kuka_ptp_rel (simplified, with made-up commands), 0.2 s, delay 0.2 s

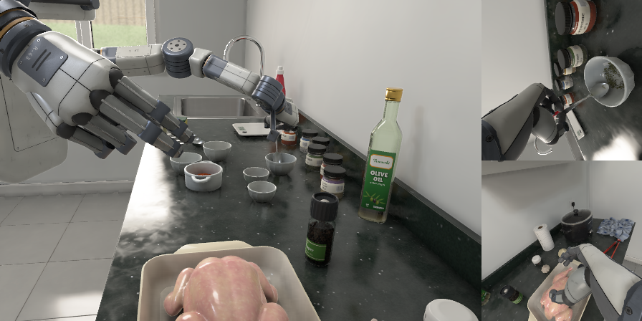R joints 110 73 -87 100 73 -58 92, 557 -290 285, 50 56 -66, 74 -68 -1, 59, tips 14 10 124, 24 83 126, 7 83 125, -10 40 66, -21 39 59. L joints 100 24 -125 46 -119 90 -145, 551 407 113, -51 65 -56, -83 -55 11, 0, tips 18 -38 107, 19 -56 107, 7 -44 67, -10 -41 59, -21 -41 54. Torso joints 569. Camera 731 -617 388, -25 91 -35, 96 27 3

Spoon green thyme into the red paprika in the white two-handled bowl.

R: GRIP(58.2)
L: PTP_REL {A1 0.81, A2 0.99, A3 -0.96, A4 1.51, A5 0.40, A6 -0.23, A7 0.46}
